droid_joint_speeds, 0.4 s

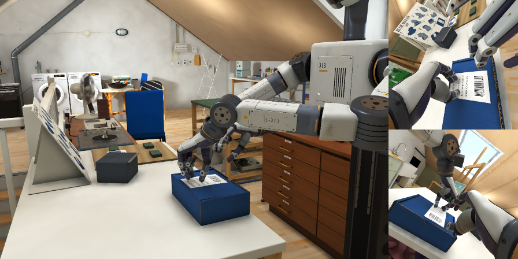R joints 55 26 -85 119 -21 -80 86, 548 23 977, 66 16 -74, 73 11 68, 39, tips 15 20 124, 24 74 126, 7 74 125, -10 40 66, -21 39 59. L joints 71 28 -72 76 80 -57 -16, 657 62 937, 3 0 -100, -53 85 -2, 25, tips 14 -28 124, 24 -67 125, 6 -67 125, -10 -40 66, -22 -39 59. Torso joints 709. Base. Camera 973 883 1264, -35 -91 -22, -93 36 -3

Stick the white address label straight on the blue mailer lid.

[0.56, 1.04, -0.05, 0.02, 1.24, 1.48, -0.55, 0.46, 0.000, 0.000, 0.000, 0.000, 0.000, 0.000, 0.000, 0.000, 0.000, 0.000, 0.000, 0.000, 0.000, 0.000, 0.000, -0.06, 0.12, -0.08, 0.25, -0.09, 0.09, 0.17, 0.74, 0.000, 0.003, 0.000, 0.000, 0.000, 0.000, 0.000, 0.000, 0.000, 0.000, 0.000, 0.000, 0.000, 0.000, 0.000, 0.001, 0.000, 0.000, 0.000]
